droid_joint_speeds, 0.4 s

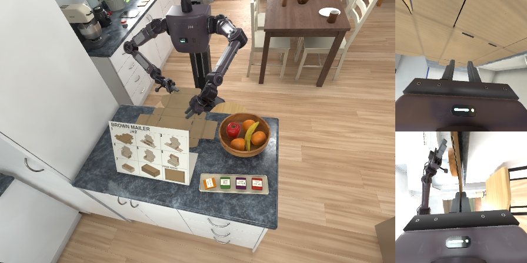R joints 22 64 -77 117 23 18 -47, 421 -47 903, 54 84 0, 0 0 -100, 2. L joints 102 31 -125 63 -18 42 82, 699 112 974, 24 -69 -69, 94 34 -2, 31. Torso joints 707. Base. Camera 1482 475 1885, -57 -23 -79, -22 97 -13

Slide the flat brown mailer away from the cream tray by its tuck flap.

[-0.25, 0.44, -0.06, 0.18, 0.25, 0.29, -0.01, 0.73, -0.08, 0.02, 0.01, -0.07, 0.06, 0.01, -0.05, 0.72, 0.000, 0.000, 0.000, 0.000]
